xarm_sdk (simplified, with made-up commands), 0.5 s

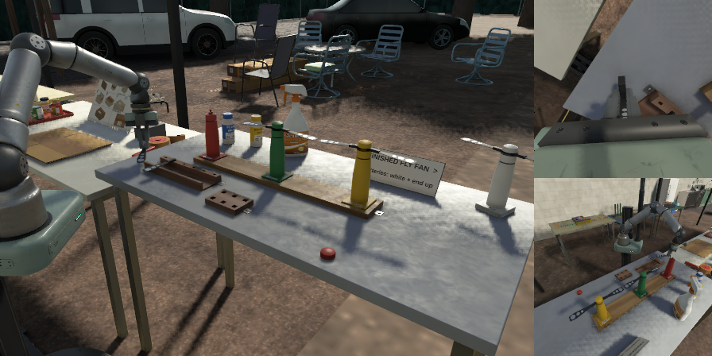R 240 504 58, 2 -19 -98, 99 12 0, 11. Base. Camera 684 -920 566, 1 91 -41, 100 -1 0
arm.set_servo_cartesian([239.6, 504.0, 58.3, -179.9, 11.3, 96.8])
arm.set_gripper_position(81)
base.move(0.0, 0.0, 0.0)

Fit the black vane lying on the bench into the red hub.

arm.set_servo_cartesian([338.7, 480.0, 130.2, -181.6, 13.7, 114.2])
arm.set_gripper_position(52)
base.move(-0.1, 0.0, 0.0)
